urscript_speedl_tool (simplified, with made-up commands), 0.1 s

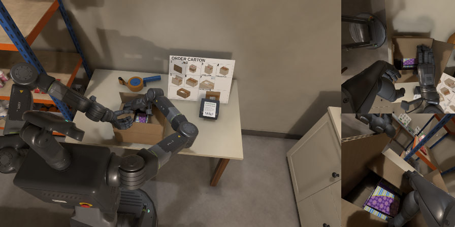R -196 1123 777, -5 100 1, -99 -5 12, 96, tips 15 -37 105, 21 130 107, 4 131 108, -12 131 105, -30 124 85. L -214 973 669, 79 34 52, 28 -94 19, 30, tips 15 -24 124, 21 -69 125, 4 -69 125, -12 -70 121, -28 -72 109. Base. Camera 2047, 0 82 57, 100 0 0

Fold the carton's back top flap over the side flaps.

right: speedl(in_tool([0.000, 0.000, 0.000, 0.00, 0.00, 0.00]), a=5)
right: rq_move(0)
right: set_thumb([0.000, 0.000, 0.000])
right: set_index([0.000, 0.000, 0.000])
right: set_middle([0.000, 0.000, 0.000])
right: set_ring([0.000, 0.000, 0.000])
right: set_little([0.000, 0.000, 0.000])
left: speedl(in_tool([0.032, -0.002, 0.032, 0.11, 0.01, 0.02]), a=5)
left: rq_move(174)
left: set_thumb([0.000, 0.000, 0.000])
left: set_index([0.000, 0.000, 0.000])
left: set_middle([0.000, 0.000, 0.000])
left: set_ring([0.000, 0.000, 0.000])
left: set_little([0.000, 0.000, 0.000])
set_base([0.000, 0.000, 0.00])
